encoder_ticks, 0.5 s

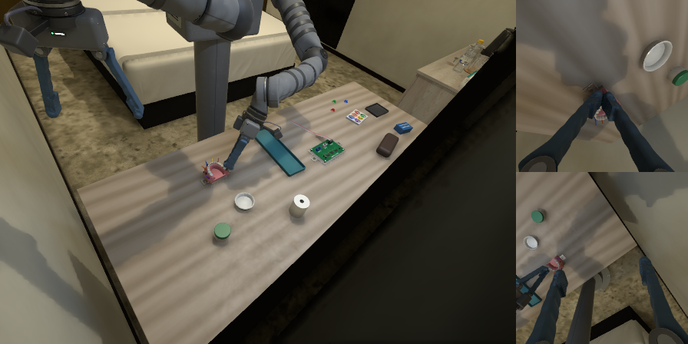R joints 88 -12 69 101 31 144 60, 442 -503 306, 0 0 -100, -43 -90 0, 124. L joints 59 2 -78 82 -141 76 100, 487 -218 45, 8 -50 -86, 71 -58 40, 1. Camera 896 -529 609, -45 49 -75, 60 79 16
3054,1911,2832,3194,2401,3681,2735,124,2716,2067,1156,2977,446,2911,3185,1

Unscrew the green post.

3054,1910,2832,3195,2401,3681,2735,124,2634,2046,1263,2978,335,3003,3749,0
